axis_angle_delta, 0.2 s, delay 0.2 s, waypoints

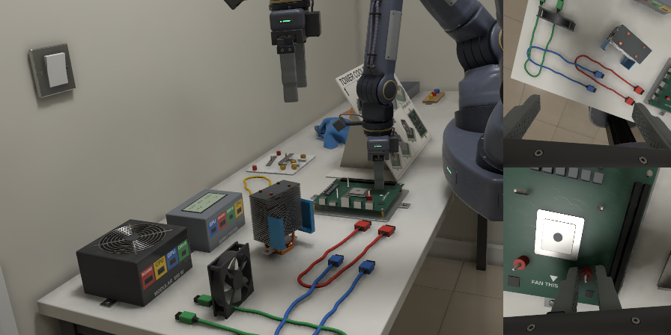R 317 -71 37, 0 0 -100, -1 -100 0, 19. L 444 303 342, 0 0 -100, 0 -100 0, 110. Base. Camera 320 1186 500, 22 -93 -31, -98 -20 -10

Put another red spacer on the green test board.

right position: 0.0 0.0 2.0; rotation: -0.08 -0.12 -0.99 0.6; gripper: 2.3
left position: 0.0 -0.1 0.0; rotation: 0.57 -0.82 0.02 0.1
base: 0.0 0.0 0.0
